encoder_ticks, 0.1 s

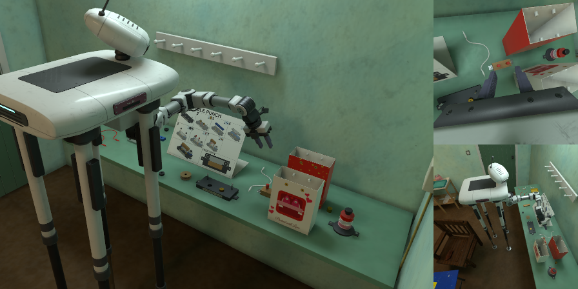R joints -11 88 76 117 111 88 -105, 610 -388 1029, 34 -35 -87, -5 -93 36, 40. Torso joints 664. Base. Camera -717 -944 1834, 74 45 -50, 54 -84 4
1921,3048,2916,3384,3307,3050,853,40,664,0,0,2048

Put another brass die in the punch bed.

1921,3047,2916,3385,3307,3050,853,40,664,0,-40,2049
